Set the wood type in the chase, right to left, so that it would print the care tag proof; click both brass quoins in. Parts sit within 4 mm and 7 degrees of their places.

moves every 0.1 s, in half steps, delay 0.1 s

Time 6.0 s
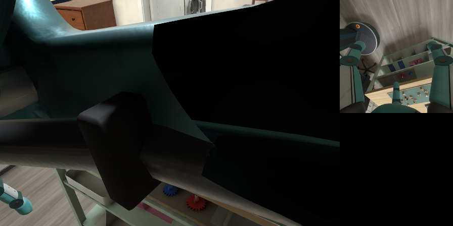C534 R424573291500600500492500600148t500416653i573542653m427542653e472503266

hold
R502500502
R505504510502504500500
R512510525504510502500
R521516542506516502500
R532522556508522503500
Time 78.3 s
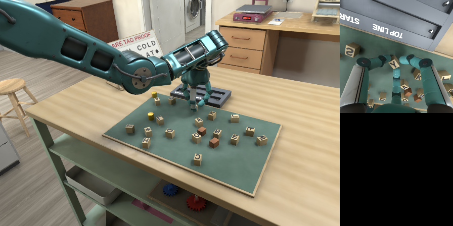C534 R516617436501600500570500428028t500476652i516509650m479512652e473561386

R500498500t500498500i506503502
R500494500
R500486500i503502501m499501500
R500476500
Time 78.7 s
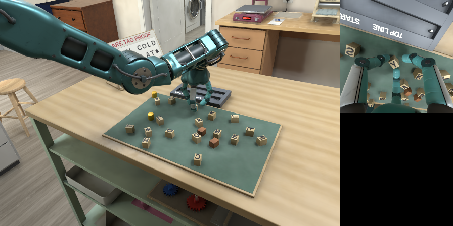C534 R516616436501600500570500428035t500473652i521512652m477513652e473561386

R500472500502498499500
R495474496505492490500
R493480497510480475500
R502482506514460455500
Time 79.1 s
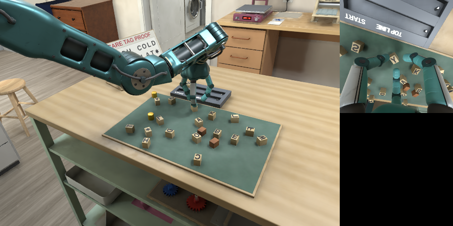C534 R516611435504600502572499430037t500473652i523513652m477514652e472562385

R512484511514442436500
R514488510510430427500
R508490509502422425500
R503490505492418429500
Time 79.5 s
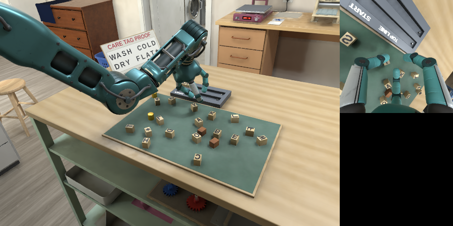C534 R519607437541589521587469461037t500473652i523513652m476514652e461573381

R498490501483414433500
R496490498473410436500
R494492499462406441500
R496498500451406450500
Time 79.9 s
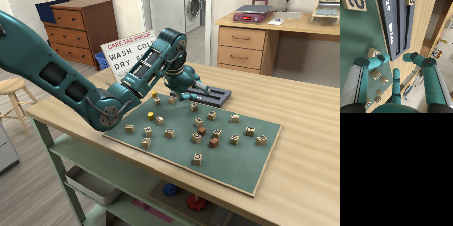C534 R519604438559566547565427520037t500473652i523513652m476514652e451581376

R496504500444408460500
R496508500438408471500
R494510499432408479500
R492512495427412490500
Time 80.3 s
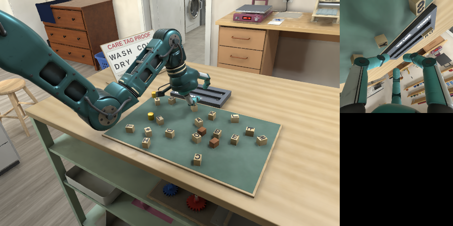C534 R518605438542571557507435576037t500473652i523513652m476514652e451580379

R486514493425416498500
R482512487426420507500
R484510486431430511500
R490506492448448512500
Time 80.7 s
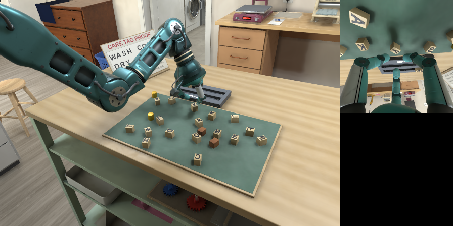C534 R515608436514595529451482585037t500473652i523513652m476514652e455572389

R497506499464466511500
R503506505479484509500
R506508506490498506500
R503506505
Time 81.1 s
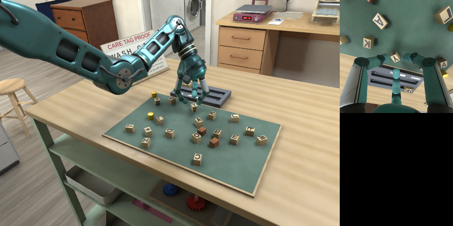C534 R514610435501600502429500571037t500473652i523513652m476514652e459565397

R501502502
R500502500500500500500
hold
hold
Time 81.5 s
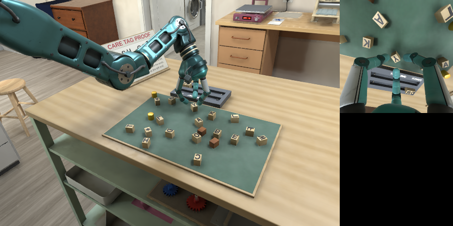C534 R514611435500600500430500571037t500473652i523513652m476514652e460563398

R497508499500498500500
R493518497500494500500
R493522497
R497520499
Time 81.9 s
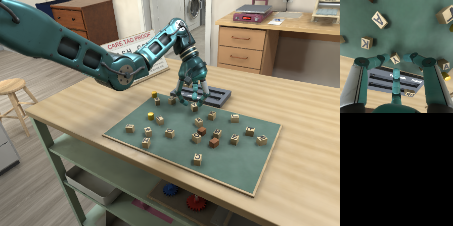C534 R514613435500600500428500570037t500473652i523513652m476514652e459564397

R500516500
R500514500t500502500i498499500m501499500
Rt500507500i493496500m506496500
Ri496498500m505497500
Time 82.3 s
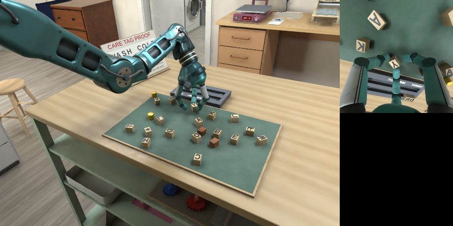C534 R513616435500600500428500569037t500473652i523513652m477514652e458565397

Rt500503499i495497498m505497498
Rt500503499i495497498m505497498
Rt500504499i495497498m506497498
R500498500m504498499
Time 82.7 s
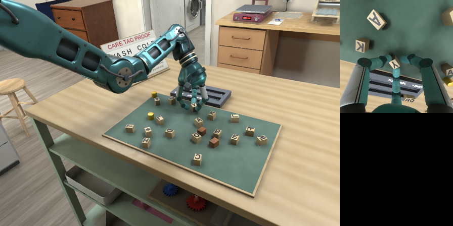C534 R513617435500600500428500569025t500478652i517510651m481511651e458565397

R500490500
R500480500
R500470500
R500464500
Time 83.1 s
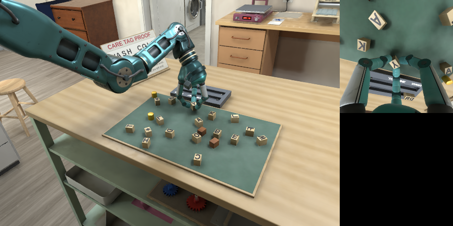C534 R513615435500600500428500569022t500479652i513508650m481511652e458565397

R497468499505502497500
R496474500511510495500
R499482513525526491500
R508486528539540487500
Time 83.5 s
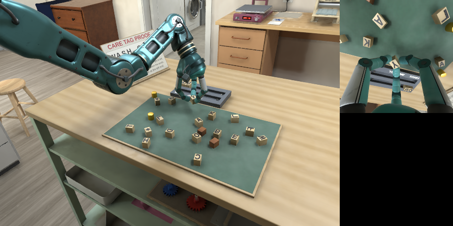C534 R513608435502600504430499572022t500479652i513508650m481511652e458566396

R513490535548552486500
R513492535552558488500
R510494534555560493500
R508492535556562498500
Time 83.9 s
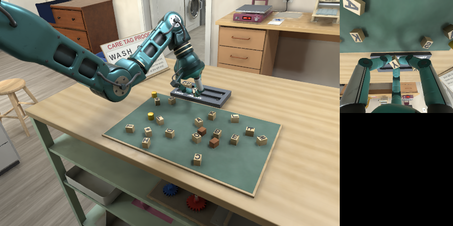C534 R515605442519592533458477588022t500479652i513508650m481511652e456570392

R507490533553566501500
R504492533550570508500
R503494531550574515500
R502494529547576522500
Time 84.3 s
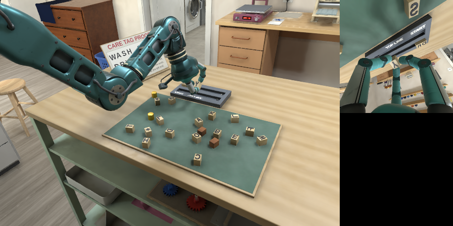C534 R517603450540575552502442582022t500479652i513508650m481511652e454573389

R501494528543578527500
R500496526539582532500
R499502524534584538500
R500504526530586540500
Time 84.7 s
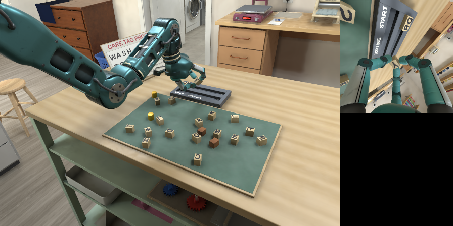C534 R518602457557568546553427542022t500479652i513508650m481511652e454572390

R502506525530588543500
R502506525529592545500
R501502523527594549500
R502500522525596550500
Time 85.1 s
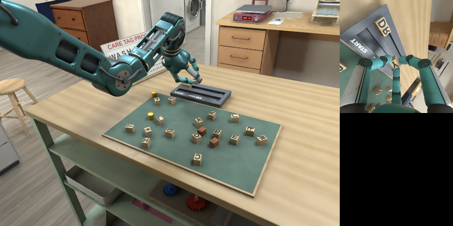C534 R518603462557579523582446480022t500479652i513508650m481511652e458566396

R502496522524600551500
R502494522523600554500
R503492524523596554500
R502492522521590551500
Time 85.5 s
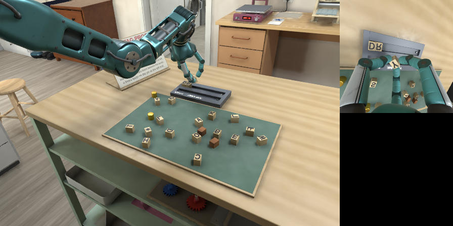C534 R518603466532595504556484419022t500479652i513508650m481511652e465556401

R505492518514574541500
R506496517508556528500
R507498515501536513500
R506500510498520504500
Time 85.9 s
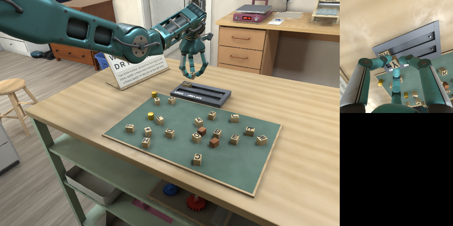C534 R518602471503600504505504400022t500479652i513508650m481511652e471547403

hold
R501500502499502498500
hold
hold
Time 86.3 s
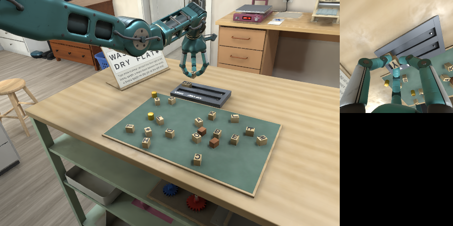C534 R518602472502600503495503400022t500479652i513508650m481511652e471544405

hold
R500510500e499514498
R500526500e499530498
R500538500e499540498
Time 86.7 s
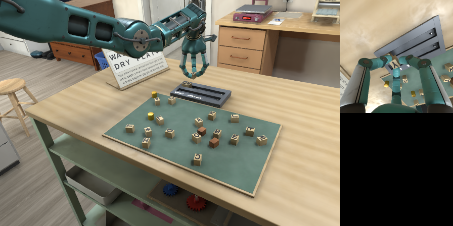C534 R518604472502600503495503400022t500479652i513508650m481511652e471545405

R500536500e499538498
R500524500e499526498
Re499510498
hold
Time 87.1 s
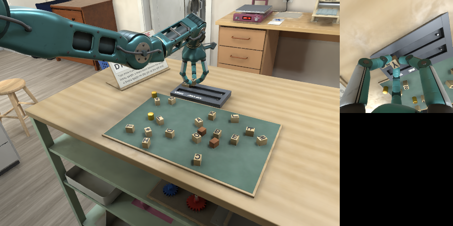C534 R519610472502600503495503400022t500479652i513508650m481511652e471553405

Rt500504498m503497499
hold
Rm503497499
Rm504496498
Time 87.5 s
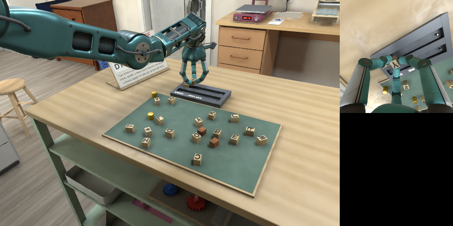C534 R519610472502600503495503400022t500480652i513508650m481511652e471553405

R503502501500502500500
R503504501500504500500
R503508501
R501512502
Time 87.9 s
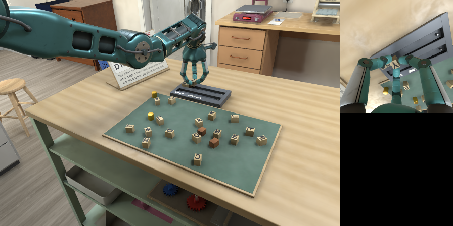C534 R519611472502600503494503400022t500480652i513508650m481511652e471552405

R500510500
R500510500
R500512500
R500510500
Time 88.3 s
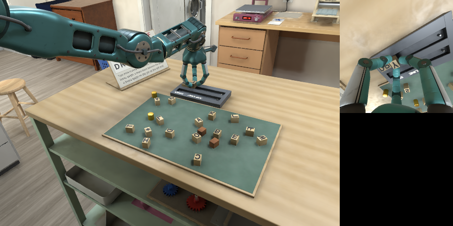C534 R519613472502600503494503400022t500480652i513508650m481511652e471552405

R500510500
R500510500
R497506502
R492502505
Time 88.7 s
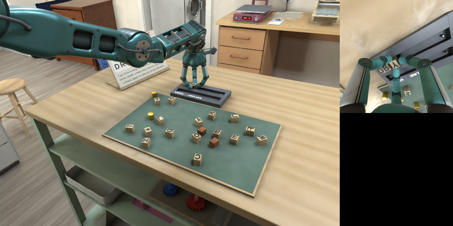C534 R519615472502600503494503400022t500479652i513508650m481511652e471552405

hold
hold
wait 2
Rt500503499m503497499
Rt500501500m501499500
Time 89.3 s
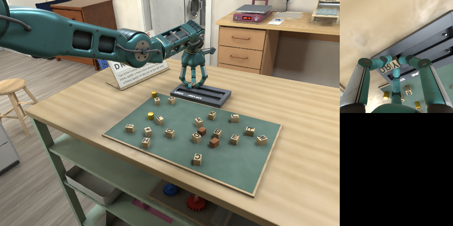C534 R518615473502600503494503400022t500479652i513508650m481511652e471552406

Rt500499500m499500500
Rt500499500i501501500m499501500
Rt500499499i502501500m498501500
Rt500498499i503502500m497502500
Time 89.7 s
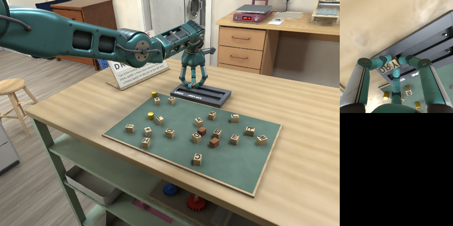C534 R518615473502600503494503400024t500477652i513508650m481511652e471552406

Rt500497499i504502500m496502500
Rt500497500m495503500
Rt500499500m496502501
R500494500m496502501
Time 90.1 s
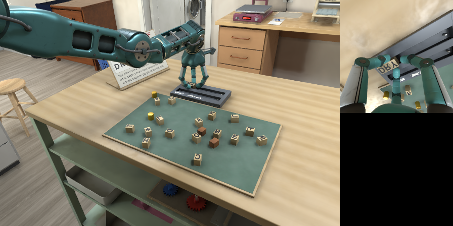C534 R518615473502600503494503400030t500475651i517510650m478513651e471552406

R500488500
R500480500t500500501i503502501m500500501
R499474498i503502502
R499476487499500503500t500502501i502501502m504498500
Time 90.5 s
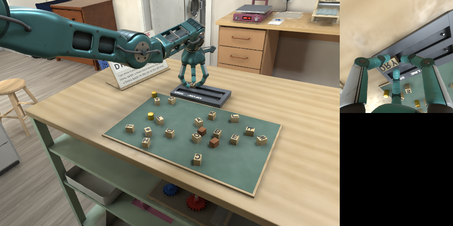C534 R518613473502600503494503400034t500474652i518511650m475514652e471553406

R499486469498502504500t500501500m502499499
R504492443497508507500t500504499i495497499m506497498
R509494418495514508500t500501500i500500501m501500500
R511494398494522506500t500503499i497498499m504498499
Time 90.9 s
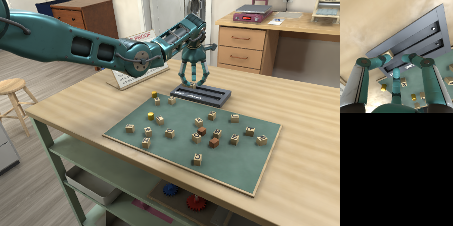C534 R518609466500600502491502400031t500476652i520511652m478512652e470559401

R506498387493526504500t500499501i502501501m500500501
R501502380495530503500
R500502379497532502500
R498502375497536499500
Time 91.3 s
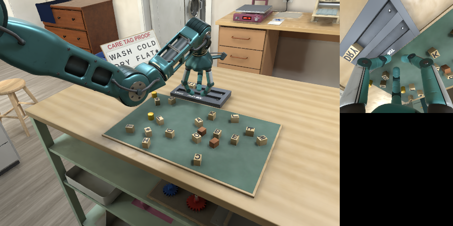C534 R519609443497600499473498404029t500477653i519511652m480512652e467573388

R495502375497538499500
R490504378497540499500
R489506386499540498500
R491506408500534496500
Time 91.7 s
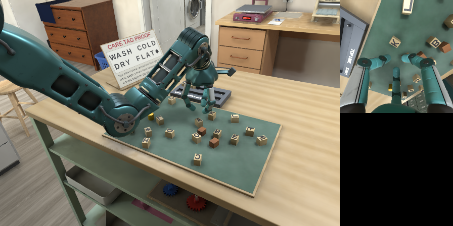C534 R518609416497600500447498415030t500476653i520512653m480512652e461585373

R494504432500526496500
R500504460499518498500
R503506479499510498500
R503506491
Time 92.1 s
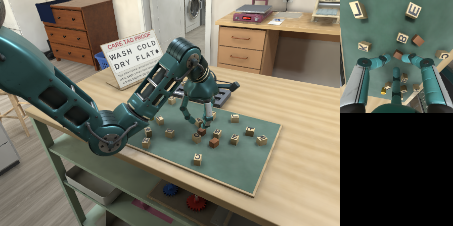C534 R517610401500600501431501428030t500476653i520512653m480512652e455590366

hold
R501502502
hold
hold
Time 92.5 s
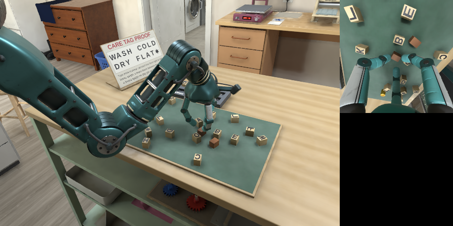C534 R517611399501600500430501429030t500476653i520512653m480512652e454590365

R500500500
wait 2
R499512503498502501500
R500524504t500504500i497498500m502499500
R499526503t500506500i495497500m504498500
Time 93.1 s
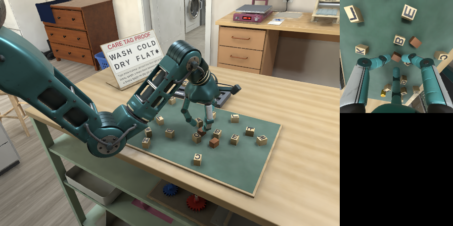C534 R517612400500600500430500429030t500476653i520512653m480512652e454591365

R500522500t500506500m504498500
R500516500t500505500i495497500m504498500
R500510500m504498500
R500506500t500502499i497498499m503499499
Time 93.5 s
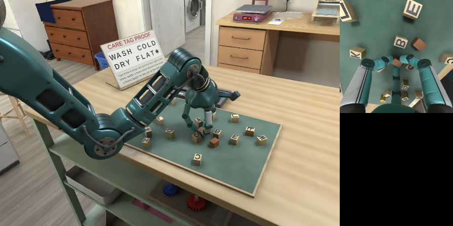C534 R517617400500600500429500429020t500483653i516509653m483510653e452591364

R500504500t500504498i494497497m506497497
Ri494497496
R500502500
hold
R500500500
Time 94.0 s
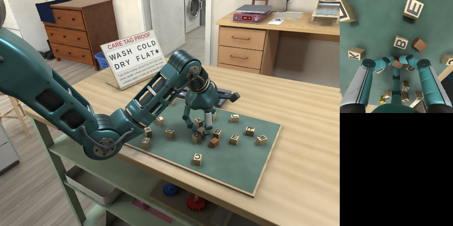C534 R517618400500600500429500429017t500485652i515508652m484509652e452592364

R500492500
R500480500
R500468500
R501464502
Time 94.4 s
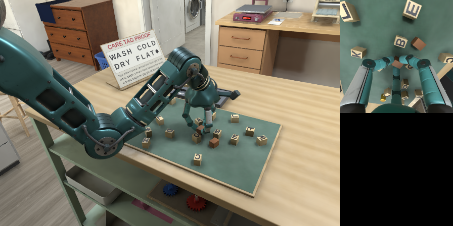C534 R517615400500600500429500429017t500485652i515508652m484509652e452591365

R503470515500494500500
R506478534502484499500
R509486563500470500500
R512490590500458500500
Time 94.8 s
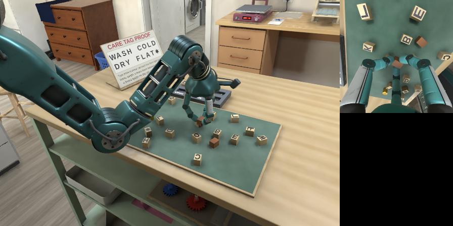C534 R518609405501600500435501424017t500485652i515508652m484509652e456589367

R508498602500454500500
R502504599501456502500
R499508579501464502500
R498508556502474499500
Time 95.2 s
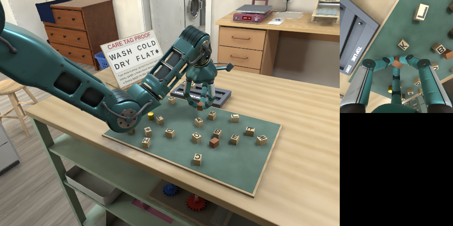C534 R519609426500600500463499407017t500485652i515508652m484509652e463582377

R498508534502486499500
R500508519502494499500
R501516509
R501526502
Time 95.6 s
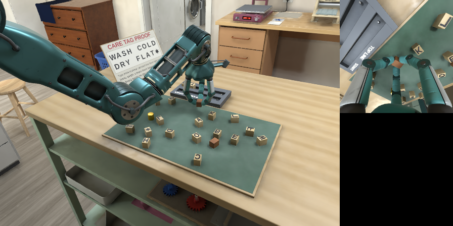C534 R519611433500600500473500404017t500485652i515508652m484509652e465579381

R499530498
R500526500
R500518500
R500512500i495498498m506498497
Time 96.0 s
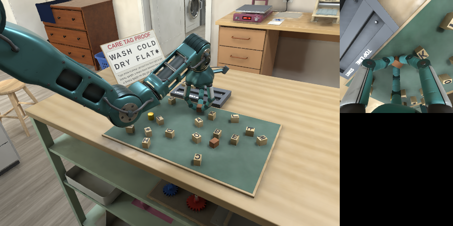C534 R519617433500600500473500404017t500485652i515508652m484509652e463580380

hold
Ri495498498m506498497
Rt500502499i494498498m506498498
Ri494498498m506498498
Ri496499498m504499498
Rt500501499i499499499m502499499
Rt500499500i501500500m499500500
Ri501501500
Rt500498500i502501500m498501500
Rt500497500i502501500m498501500
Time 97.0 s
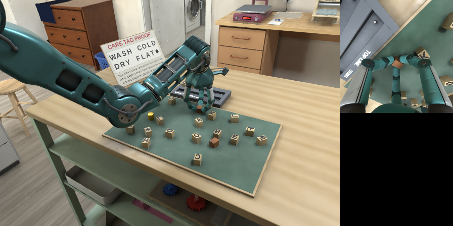C534 R519618433500600500473500404020t500484652i516509652m483510652e463581380

Rt500493500i504502500m495503500
Rm496502500
Rm498501500
hold
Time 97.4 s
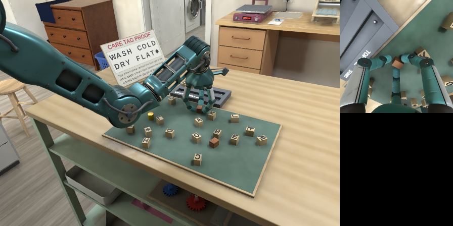C534 R519618433500600500473500404030t500477652i520511652m479512652e463581380

hold
R500494500
R500486500
R500478500
R500472500498498501500t500496500i503502500m498501500
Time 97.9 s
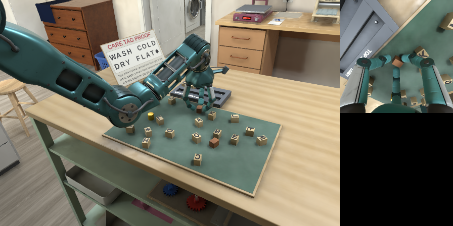C534 R519616433500600500473500404031t500477652i520512652m479512652e463580380

R502470499499490503500
R502470499499478503500i503502500m498501500
R503452498498458501500
R503436498498442501500
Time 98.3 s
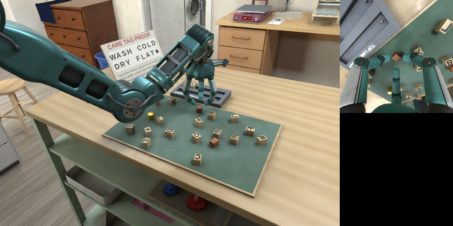C534 R520609433499600499485499401037t500473652i523513652m477513652e466578382

R503438498500446500500
R503452498503458501500
R502470499501472502500
R500486500500484500500
